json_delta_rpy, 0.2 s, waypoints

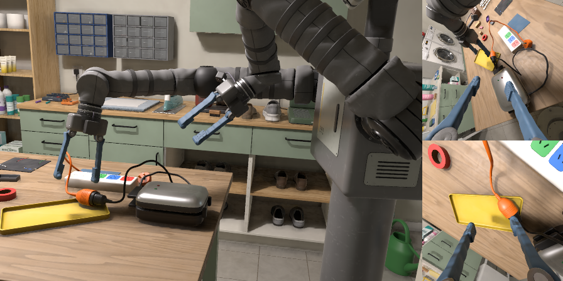R 735 -88 963, 14 28 -95, -79 -55 -27, 85. L 433 -125 1091, 76 13 -63, -50 -51 -70, 62. Camera 376 899 1341, 0 -97 -26, -100 -1 4

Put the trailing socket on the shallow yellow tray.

{"right": {"position": {"x": -3.3, "y": -6.1, "z": 46.0}, "rotation": {"roll": 0.1, "pitch": 0.3, "yaw": 0.0}}, "left": {"position": {"x": -0.1, "y": 0.0, "z": 0.0}}}
